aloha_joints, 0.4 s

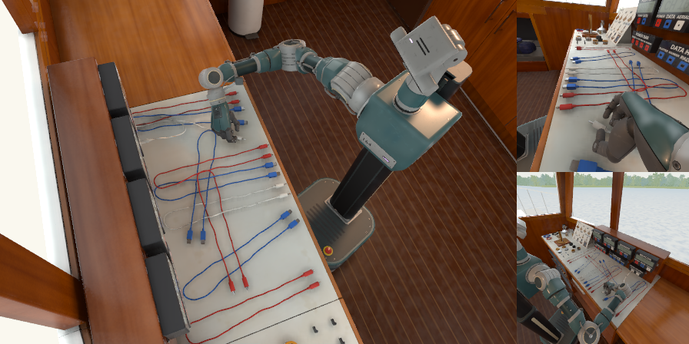R joints -27 57 33 96 110 -90 -41, 312 -382 838, -32 42 -85, 76 65 4, 11, tips 17 29 107, 18 66 108, 6 43 74, -10 40 66, -21 39 60. Torso joints 646. Base. Camera 810 165 1985, -36 -30 -89, -75 65 8
[-0.479, 0.994, 0.572, 1.680, 1.921, -1.566, -0.708, 0.12, 0.017, 0.029, 0.107, 0.018, 0.066, 0.108, 0.006, 0.043, 0.074, -0.010, 0.040, 0.066, -0.021, 0.039, 0.060, 0.646, 0.000, 0.000, 0.000]

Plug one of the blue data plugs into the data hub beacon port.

[-0.541, 0.998, 0.657, 1.588, 1.935, -1.723, -0.882, 0.11, 0.017, 0.028, 0.107, 0.017, 0.065, 0.108, 0.006, 0.043, 0.074, -0.010, 0.040, 0.067, -0.021, 0.039, 0.059, 0.646, 0.000, 0.000, 0.000]
